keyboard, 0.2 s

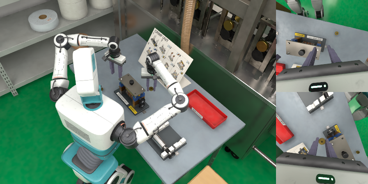R 89 1228 1042, 0 100 0, -100 0 4, 29. L -135 1209 1153, 0 100 0, -84 0 54, 49. Base. Camera 1422, 0 77 64, 100 0 0

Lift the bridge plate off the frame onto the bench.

R> d23 f20 s11 e8 x29 L> d41 r6 s18
